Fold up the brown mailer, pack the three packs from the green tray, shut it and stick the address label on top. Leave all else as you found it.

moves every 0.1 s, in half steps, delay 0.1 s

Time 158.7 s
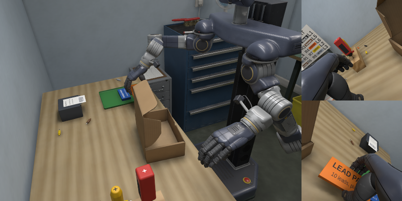C533 R478644493499600500405499469053t515513624i521580626m504581625r488581622l473576609e499606578 L540634367468594489589534531074t515498624i521408625m504408625r488407622l473406608e627652401

R589494456e477492433
R585494450500502500500t501524496i500486498e479484419
R580494443500502500500t501526495
R565496433501502498500t501527495i500485498m501493499r500496499e488472398 Le498500499
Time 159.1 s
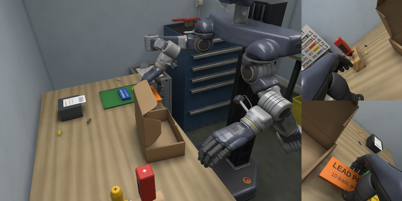C533 R497643482499600500404499471053t515513624i521580625m504581625r488581622l473576609e495604560 L540634367468594489589534531074t515498624i521408625m504408625r488407622l473406608e627652401

R549498419501504498500e496458395
R533496410e505472395
R523498408498502499500e513490401
R513502407498504499500e520496406
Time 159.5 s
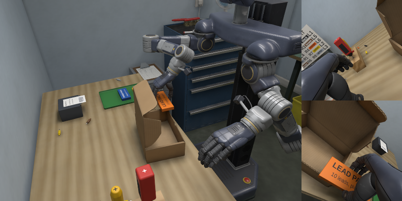C533 R507643463500600501404500473053t515513624i521580625m504581625r488581621l473576609e496598537 L540635367468594489589534531074t515498624i521408625m504408625r488407622l473406608e627653401

R502502407
R487506407499502502500
R475518414499502502500
R468540429497502501500
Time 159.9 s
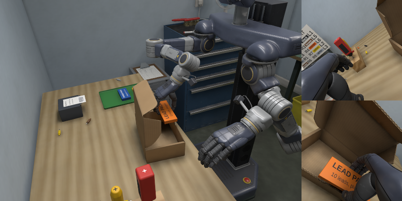C533 R506645442500600501403500476053t515513624i521580625m504581625r488581621l473576609e502599519 L540634367468594489589534531074t515498624i521408625m504408625r488407622l473406608e627653400

R465560445497504501500
R472578466
R481586483499502502500
R490570498 L501498503
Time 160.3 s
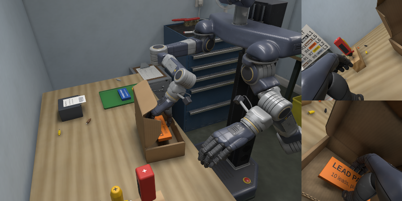C533 R500659431500600501402500478053t515513624i521580625m504581625r488581621l473576609e505608512 L540634367468594489589534531074t515498624i521408625m504408625r488407622l473406608e627653400

R497544503
R500520504
hold
hold
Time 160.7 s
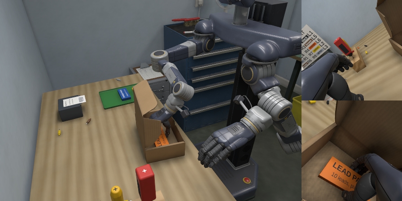C533 R499668430499600500402499479053t515513624i521580625m504581625r488581621l473576609e506612513 L540634367468594489589534531074t515498624i521408625m504408625r488407622l473406608e627653400

hold
R501502503t501513499i499493500m500497500r500498500
Rt500501500i500500501m500499500r500500501
Rt500499500i500502500m500502500r500502500l500502500
Rt500497500i500503500m500503500r500503500l500503500
Rt500497500i500504499m500504500r500504499l500505500
Rt500492500i500507500m500507500r500508500l500511500
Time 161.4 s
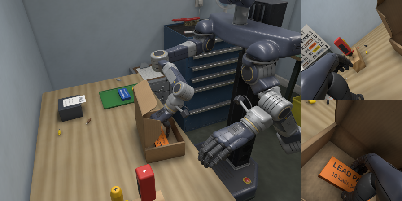C533 R499668430499600500402500479058t515510624i521583626m504583625r488583622l473578609e506612513 L540635367468594489589534531074t515498624i521408625m504408625r488407622l473406608e627653400

Rt500494500m500507500r500506500l500510500
Rt500496500m500507500l500507500
hold
Rm500501500l500502499
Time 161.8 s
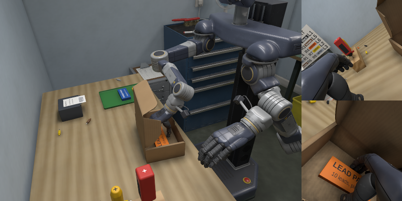C533 R499668431499600500402500479071t515504624i521589626m504591625r488590622l473589609e506612513 L540634367468594489589534531074t515498624i521408625m504408625r488407622l473406608e627653400

R503476503i500501500r500501500l500503499
R507434505498498499500e496462500
R513410515m500499500l499503499
R524410530500498500500
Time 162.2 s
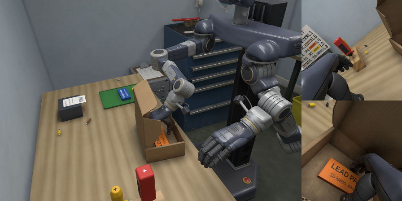C533 R500659431500600500403500478072t515504624i521590626m504591625r488590622l473592608e504605514 L540634367468594489589534531074t515498624i521408625m504408625r488407622l473406608e627652401

R531428549
R535448568500498500500e480476541
R533468584501496498500e477484557
R521482597e474492569 Le499502497
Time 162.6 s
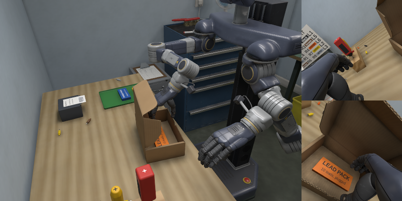C533 R506645443499600499403499476072t515504624i521590626m504590625r488591622l472592608e500600523 L540634367468594489589534531074t515498624i521408625m504408625r488407622l473406608e627653401

R506492601503498499500e476500579
R493494600500498500500e479484591 Le501496503
R480500599e484474605
R467500595501498498500e492486606
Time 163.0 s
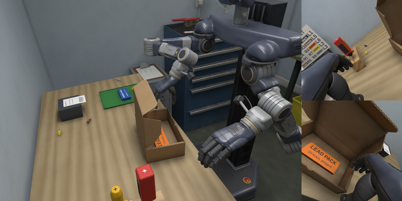C533 R506643464499600499403499474072t515504624i521590626m504590625r488591622l472592608e495597544 L540634367468594489589534531074t515498624i521408625m504408625r488407622l473406608e627652401

R455504587503496499500e499502611
R445504580e508508606
R435504576500498500500e517512606
R433502573500498500500e523516602
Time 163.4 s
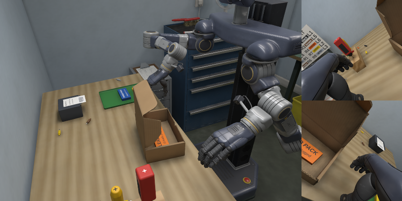C533 R495644483500600500404500472072t515504624i521590626m504590625r488591622l472592608e496598568 L540634367468594489589534531074t515498624i521408625m504408625r488407622l473406608e627652401

R431506572500498500500e528530589
R432504570500498500500
R432504570500498500500
R432504570499496502500
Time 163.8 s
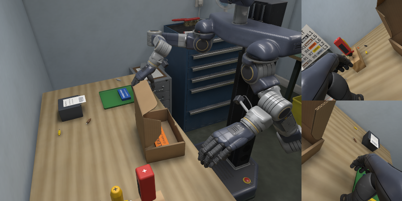C533 R479645498500600500405500470072t515504624i521590626m504590625r488591622l472592608e503604587 L540634367468594489589534531074t515498624i521408625m504408625r488407622l473406608e627652401

R431506572e540512564
R431506572500498500500e536506551
R433510571e531514538
R436516570500498500500e529518533
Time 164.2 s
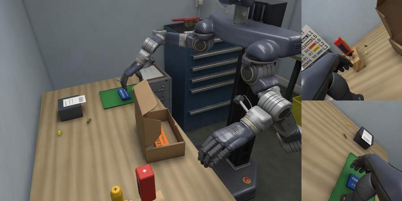C533 R463646514500600500405500468072t515504624i521590626m504590625r488591622l472592608e511607599 L540634367468594489589534531074t515498624i521408625m504408625r488407622l473406608e627652401

R442532571e530524531
R449544569501498503500e531530529
R467540551e525528522
R487520525
